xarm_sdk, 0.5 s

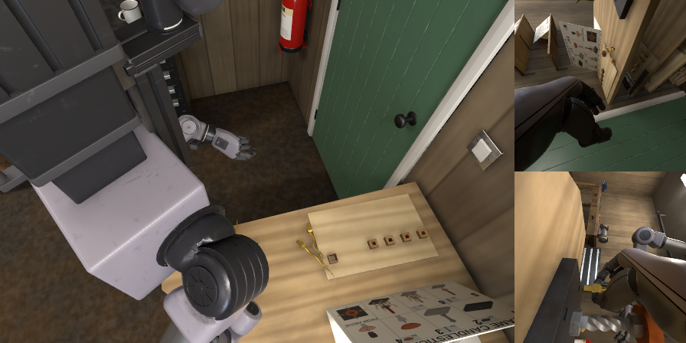R 113 -23 59, 65 60 -47, -54 80 27, 2, tips 14 35 123, 22 60 125, 5 45 62, -12 43 56, -28 41 51. L 417 173 170, 83 -14 -54, 16 99 -1, 33, tips 15 -23 124, 23 -70 125, 5 -70 125, -11 -40 66, -27 -38 59. Base. Camera -3 -346 1100, 34 39 -85, 73 -68 -1
right.set_servo_cartesian([113.4, -23.0, 59.4, 149.7, 57.4, -172.4])
right.set_gripper_position(21)
right.move_thumb(14.4, 34.9, 123.4)
right.move_index(21.6, 59.8, 124.9)
right.move_middle(5.0, 44.7, 62.5)
right.move_ring(-11.7, 42.5, 56.0)
right.move_little(-27.8, 40.6, 51.1)
left.set_servo_cartesian([416.5, 173.2, 169.7, -178.5, 57.6, 172.3])
left.set_gripper_position(291)
left.move_thumb(14.6, -22.5, 124.2)
left.move_index(22.6, -70.4, 125.1)
left.move_middle(5.0, -70.5, 124.8)
left.move_ring(-11.3, -39.9, 65.6)
left.move_little(-27.1, -37.9, 59.4)
base.move(0.0, 0.0, 0.0)

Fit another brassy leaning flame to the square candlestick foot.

right.set_servo_cartesian([112.7, -23.5, 48.7, 151.8, 58.2, -170.4])
right.set_gripper_position(0)
right.move_thumb(19.5, 56.2, 114.7)
right.move_index(19.6, 39.4, 115.5)
right.move_middle(5.0, 44.8, 62.5)
right.move_ring(-11.6, 42.6, 55.9)
right.move_little(-27.5, 40.3, 51.1)
left.set_servo_cartesian([416.5, 173.0, 169.4, -178.5, 57.6, 172.3])
left.set_gripper_position(293)
left.move_thumb(14.7, -21.9, 124.2)
left.move_index(22.9, -70.9, 125.1)
left.move_middle(5.0, -70.9, 124.8)
left.move_ring(-11.4, -39.9, 65.7)
left.move_little(-27.1, -37.9, 59.5)
base.move(0.1, 0.0, 0.0)
